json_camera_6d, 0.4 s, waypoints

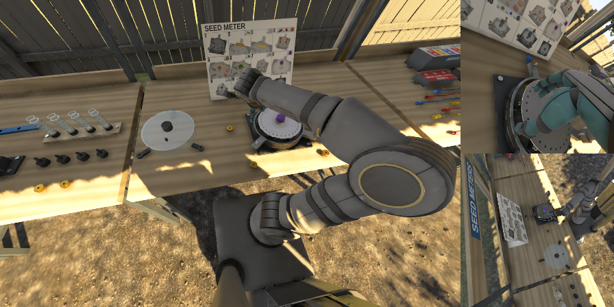R 102 -152 586, 2 51 86, 58 -71 41, 58, tips 13 4 105, 20 75 105, 5 74 105. Base. Head -10 58. Camera 520, 0 -53 -85
{"arm": {"position": [0.102, -0.152, 0.586], "rotation": [-0.817, -0.486, 0.310, 0.576, -0.709, 0.407], "gripper": 0.058, "thumb": [0.013, 0.004, 0.105], "index": [0.020, 0.075, 0.105], "middle": [0.005, 0.074, 0.105]}, "base": [0.000, 0.000, 0.000], "head": [-0.174, 1.014]}

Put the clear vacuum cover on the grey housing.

{"arm": {"position": [-0.029, -0.141, 0.584], "rotation": [-1.000, 0.005, 0.003, -0.003, -0.863, 0.505], "gripper": 0.056, "thumb": [0.013, 0.005, 0.105], "index": [0.020, 0.073, 0.105], "middle": [0.005, 0.073, 0.105]}, "base": [0.000, 0.000, 0.000], "head": [-0.174, 1.014]}
